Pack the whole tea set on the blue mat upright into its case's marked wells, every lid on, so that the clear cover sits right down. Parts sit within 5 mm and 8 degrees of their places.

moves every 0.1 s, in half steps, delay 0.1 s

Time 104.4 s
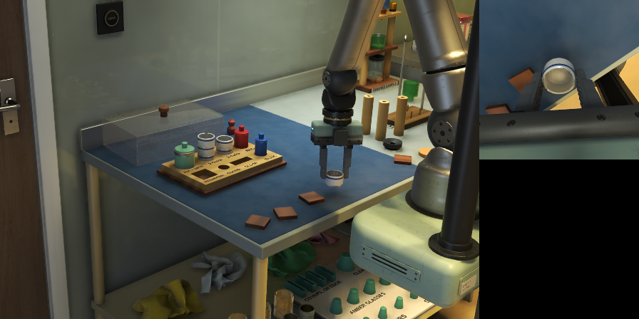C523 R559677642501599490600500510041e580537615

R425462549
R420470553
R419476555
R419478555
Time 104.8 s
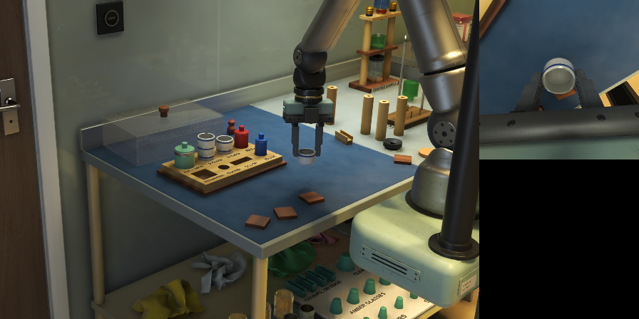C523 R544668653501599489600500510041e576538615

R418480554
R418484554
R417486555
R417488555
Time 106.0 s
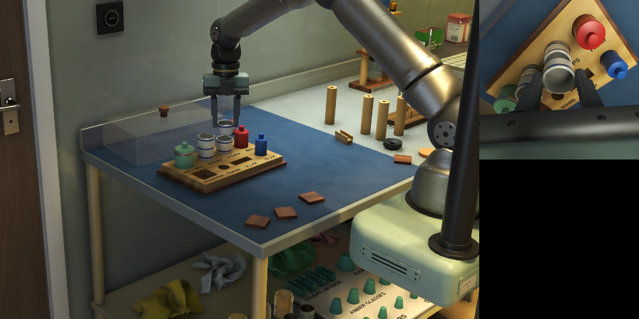C523 R495663686501599489600500510041e550565633

hold
hold
hold
R500506500
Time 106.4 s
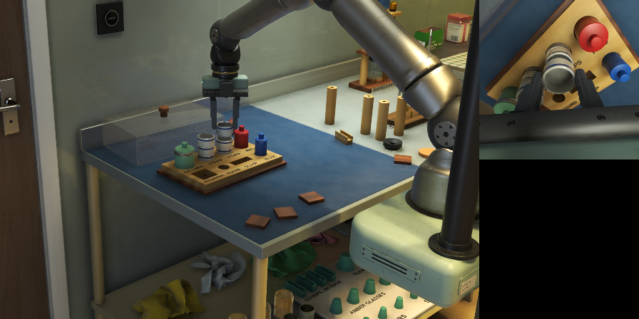C523 R495664687501599490600500510041e550566634

R500512500
R500516500
R502514501
R502510501
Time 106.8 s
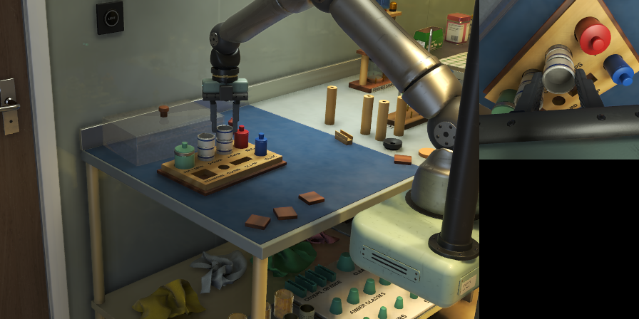C523 R495667687501599489600500510041e549567634

R500506500
hold
hold
hold
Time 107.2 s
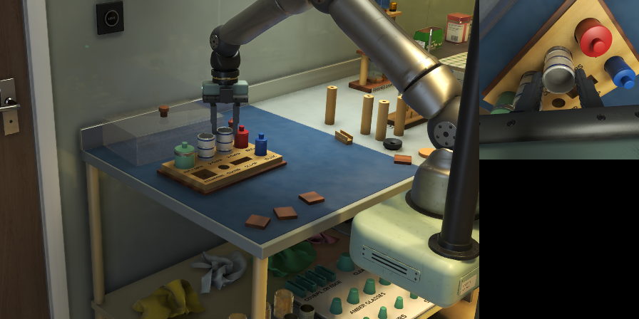C523 R495668687501599490600500510041e549568634

R500500500500500500510
hold
hold
hold
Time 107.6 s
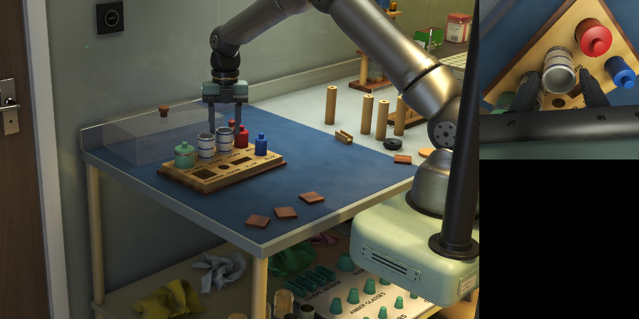C523 R495668687501599490600500510051e549568634

R500494500
R500482500
R500470507
R501462522504498500500
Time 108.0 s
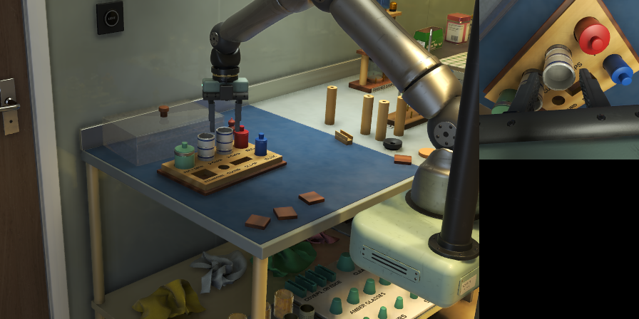C523 R495666687501599490600500510051e550567634

R504464544506496501500
R504470569508494502500
R506484589509494501483
R506492596511494502500
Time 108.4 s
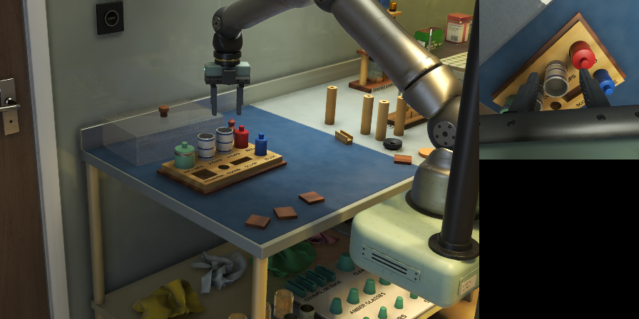C523 R496658699500600495599500513051e551568636

R505502598511494502500
R506508596511494502500
R505518595511494502500
R506528594510494503500
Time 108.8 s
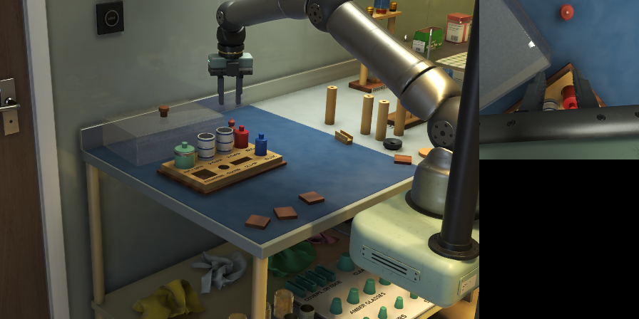C523 R498659721500600502598500518034e551580647

R505540579510494503500
R503546555508494502500
R500540532506496501500
R500532516506498501500
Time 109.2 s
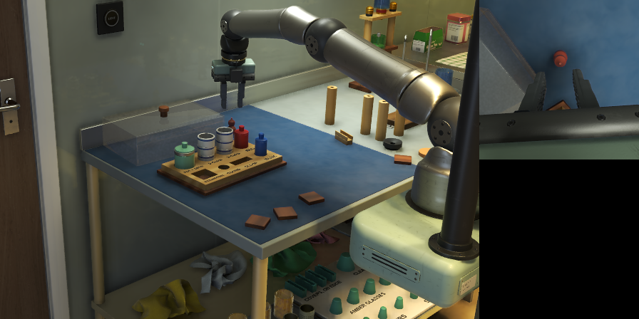C523 R499668735498600508597500522034e552600656

R500518504
hold
hold
hold
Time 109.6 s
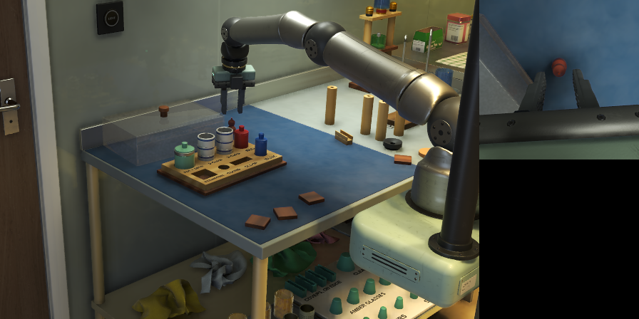C523 R499671737498599510597500523034e552602657

hold
R499522502
R499542502
R499544502
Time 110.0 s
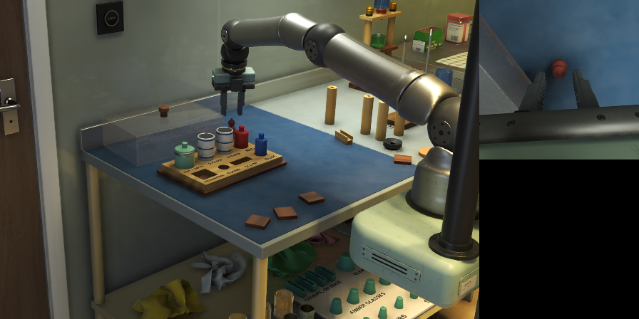C523 R499673737498599510597500523034e551603657

R500534500
R500520500
R500510500
hold
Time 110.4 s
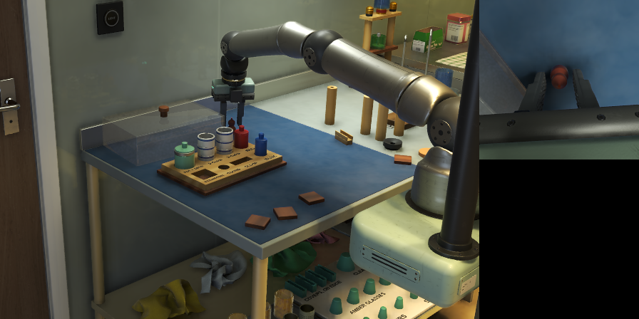C523 R499681737498599510597500523034e551606658

hold
R500500500500500500480
hold
hold
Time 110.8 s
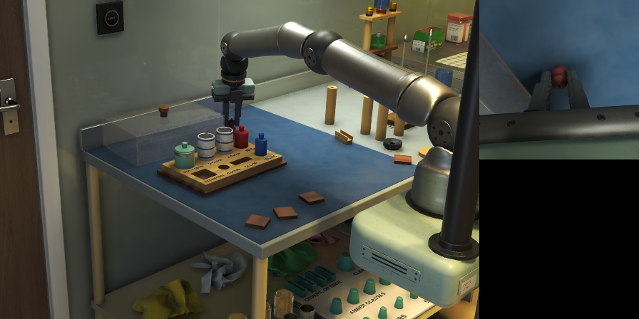C523 R499681737498599510597500523018e551607658

hold
R500498500
R500486500
R499468497
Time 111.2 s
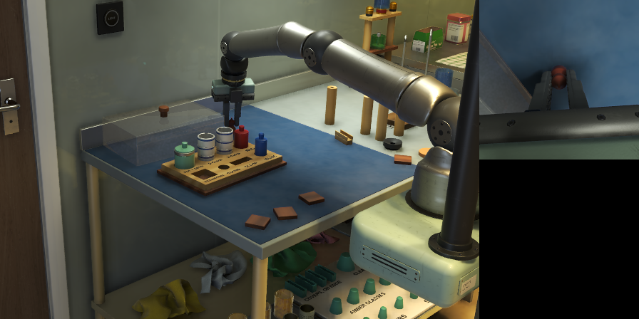C523 R499681737498599510597500523018e551607658

R501444491
R499424481
R498420460
R499428439
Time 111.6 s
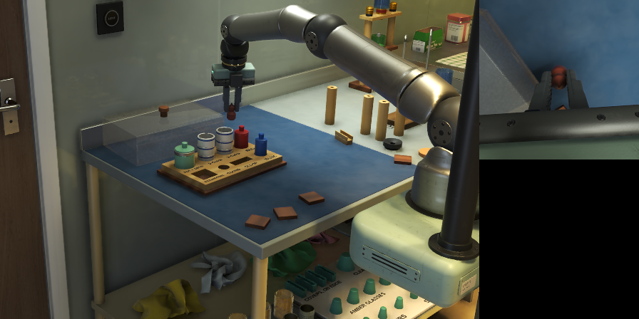C523 R499667734497599511597500523018e551597655

R497438422
R498450413
R496464407
R497474406
